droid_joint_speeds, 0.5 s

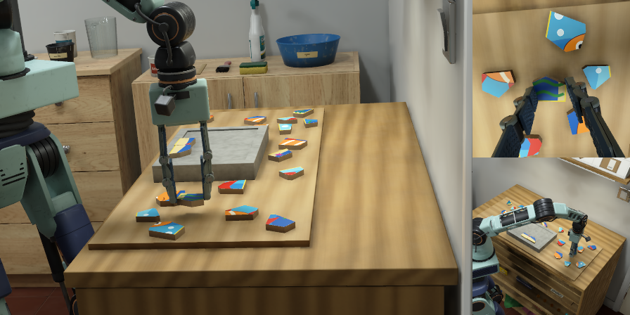R joints 30 58 41 87 -44 52 -106, 591 -31 64, 0 1 -100, -75 -66 -1, 45. Torso joints 414. Base. Camera 1460 -954 491, -61 74 -29, 78 62 -7

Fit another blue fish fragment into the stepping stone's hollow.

[-0.13, -0.38, 0.09, 0.54, 0.09, -0.13, 0.38, 0.74, 0.000, 0.000, 0.000, 0.000]
